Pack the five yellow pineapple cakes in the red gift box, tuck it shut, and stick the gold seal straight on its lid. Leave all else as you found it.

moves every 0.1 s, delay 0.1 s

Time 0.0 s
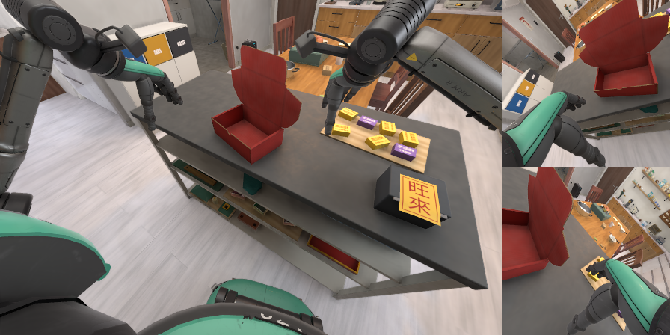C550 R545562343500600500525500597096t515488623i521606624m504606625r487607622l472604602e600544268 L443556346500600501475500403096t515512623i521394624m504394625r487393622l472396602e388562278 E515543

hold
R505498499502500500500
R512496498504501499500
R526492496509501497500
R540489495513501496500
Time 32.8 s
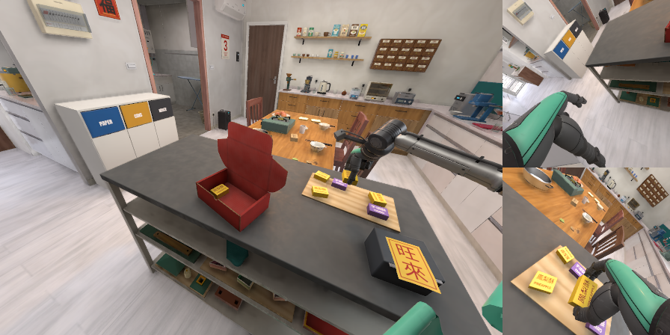C532 R590582375501600501540499592054t516512624i524581625m507582625r490542557l478541551e618539275 L382562281499600500542500409096t515512623i523394624m506394625r490460566l478461560e382568194 E475525

R448503467499506501500e498499505
R448502467499506500500e495498511
R448503467499505500500e493498516
R448503467499505500500
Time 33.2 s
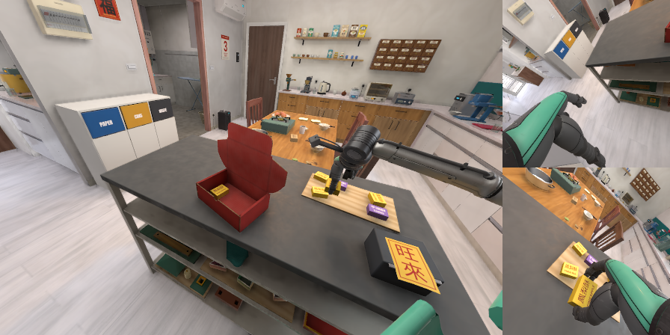C532 R569583362500600501548499588054t516512624i524581625m507581625r490542556l478541551e618540277 L382563282499600500542500409096t515512623i523394624m506394625r490460566l478461560e382568194 E475525

R447503467499506501500
R447503467499506501500
R448503468499506500500
R449503471499505500500e470494540
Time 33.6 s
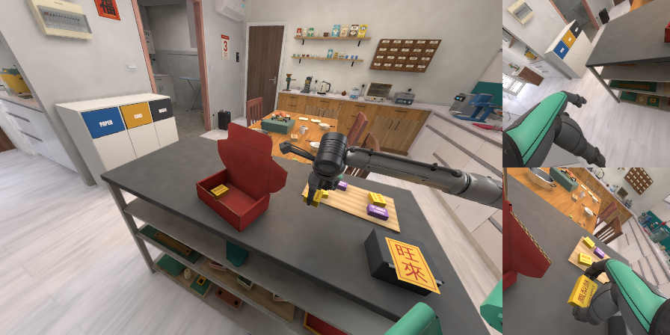C532 R548584348500600501555499584054t516512624i524581625m507581625r490542556l478541551e613538286 L382563282499600500542500409096t515512623i523394624m506394625r490460566l478461560e383568194 E475525

R449502476499505500500e464491542
R450502484499505500500
R451502492499505500500t500512499m499496500r500501499
R452501501499504501500
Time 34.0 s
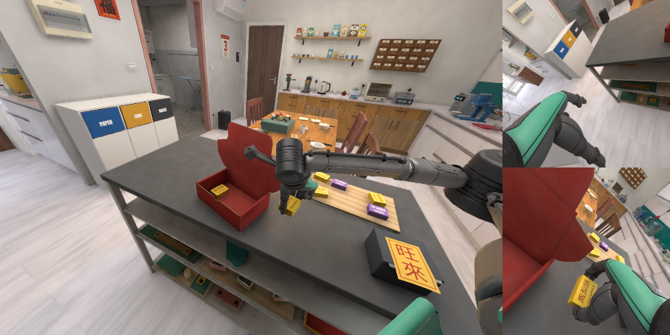C532 R528584340500600501561499579054t516512624i524581625m507581625r490542556l478541551e599535302 L382563281499600500542500409096t515512623i523394624m506394625r490460566l478461560e383568194 E475525

R453501508499503501500e452487528
R455501517499502500500e454476522
R456500526500502500500e453472517
R458500534e452484514
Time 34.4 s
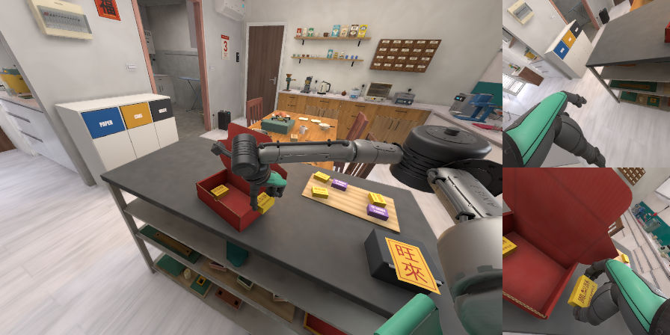C532 R509585344500600499564500577054t516512624i524581625m506582626r490543556l478542551e580530315 L382563282499600500542501409096t515512623i523394624m506394625r490460566l478461560e382568194 E475525

R458499539500502501500e455493511
R459499543e453500509
R459499544501501501500e452502506
R465503539e454505504
